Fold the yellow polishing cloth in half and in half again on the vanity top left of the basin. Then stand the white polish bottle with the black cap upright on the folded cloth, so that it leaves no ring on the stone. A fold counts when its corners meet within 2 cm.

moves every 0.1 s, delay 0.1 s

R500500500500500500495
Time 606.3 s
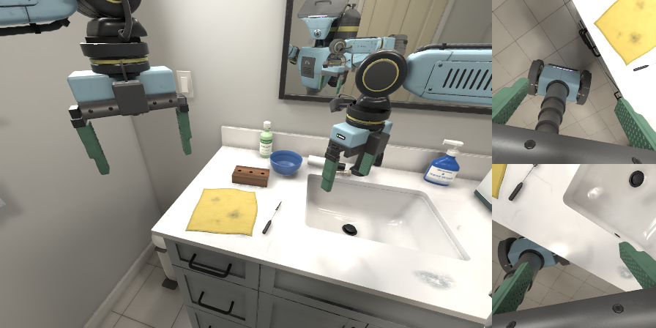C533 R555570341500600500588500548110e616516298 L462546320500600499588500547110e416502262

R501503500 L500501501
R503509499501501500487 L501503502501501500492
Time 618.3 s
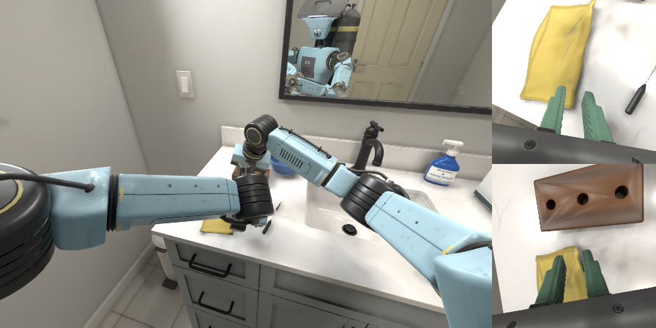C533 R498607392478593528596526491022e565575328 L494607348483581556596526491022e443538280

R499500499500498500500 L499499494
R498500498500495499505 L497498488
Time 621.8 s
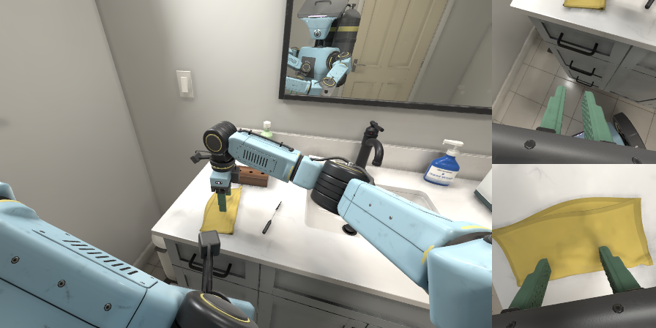C533 R485613370500600500512500599062e548568332 L483599294483581556596526491022e424526275

R502516501
R502516501
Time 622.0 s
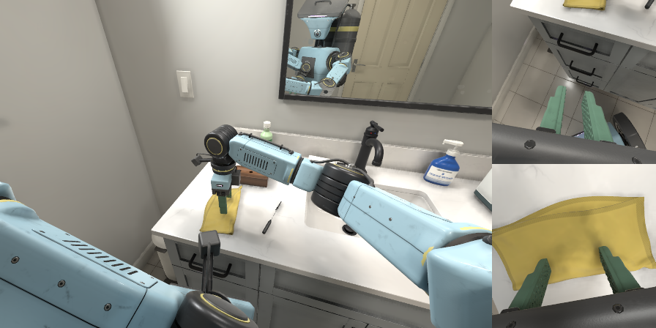C533 R486616371500600500512500599062e548569332 L483599294483581556596526491022e424526275

R501512500
R500508500500499500490
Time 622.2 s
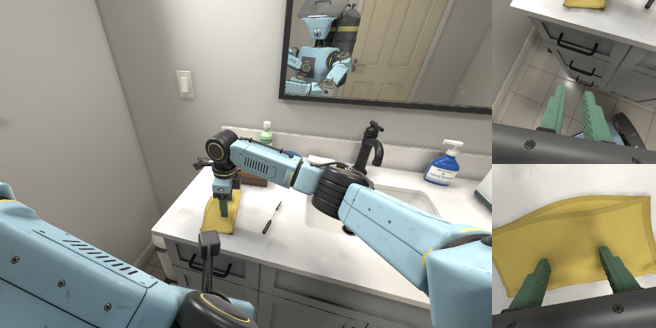C533 R486619371500600500512500599062e548571331 L483599294483581556596526491022e424526275

hold
R500506501500500500490
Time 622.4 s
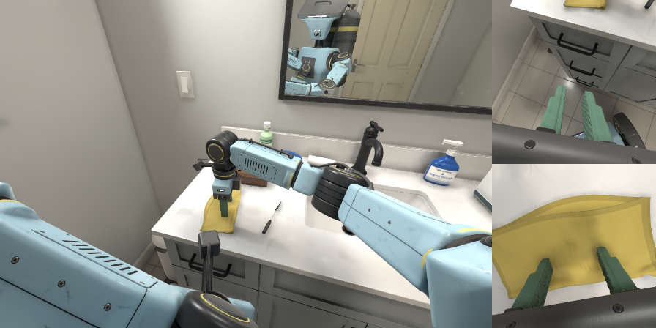C533 R486619371500600500511500599053e548571331 L483599294483581556596526491022e424526275

R501506501500500500490
R501506502500500500490
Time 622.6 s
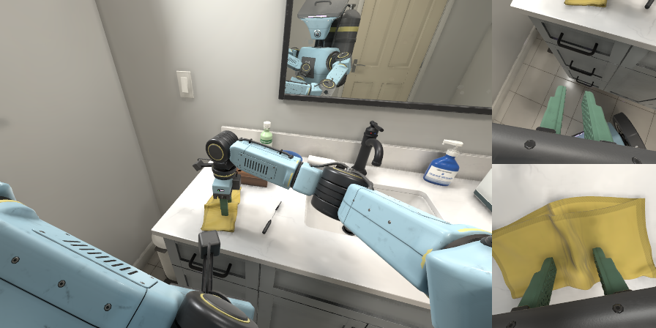C533 R486619371500600500511500599043e548571331 L483599294483581556596526491022e424526275

hold
R501506502500501500490
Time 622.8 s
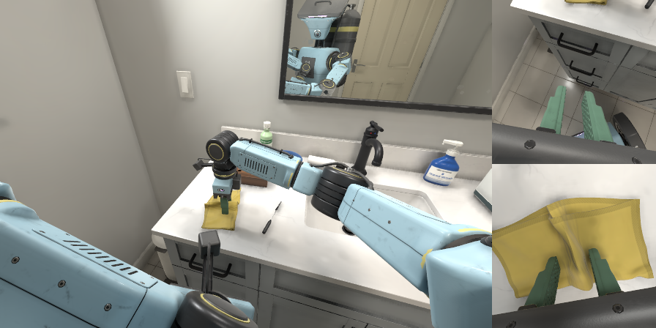C533 R486619372500600500511500599038e548571331 L483599294483581556596526491022e424526275

hold
R501506501500500499490
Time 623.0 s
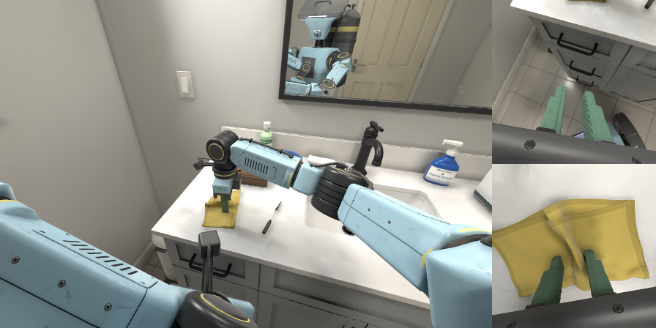C533 R486619372499600500512500599028e548571331 L483599294483581556596526491022e424526275

R501506502
R501506502500500500491
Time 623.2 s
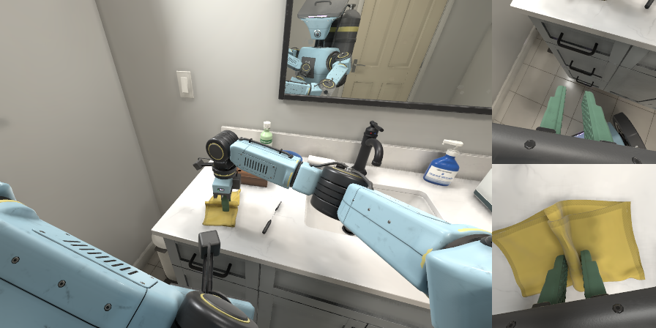C533 R486619372500600500512500599019e548571331 L483599294483581556596526491022e424526275

hold
R502506502500500500495
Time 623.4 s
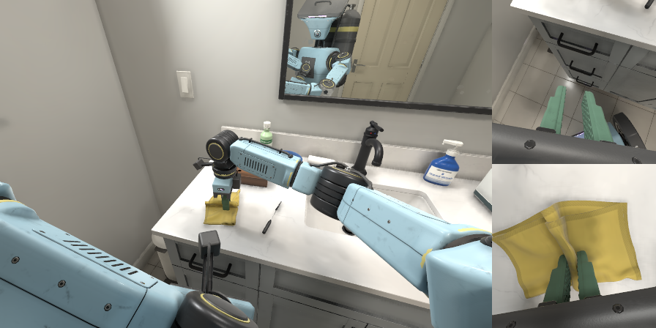C533 R486619372499600500512500599010e548571331 L483599294483581556596526491022e424526275

R502506502500500499495
hold
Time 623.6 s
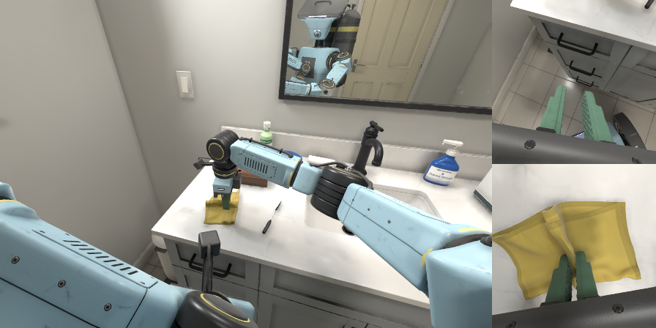C533 R486619373499600500512500599007e548571331 L483599294483581556596526491022e424526275

hold
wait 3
R501502502
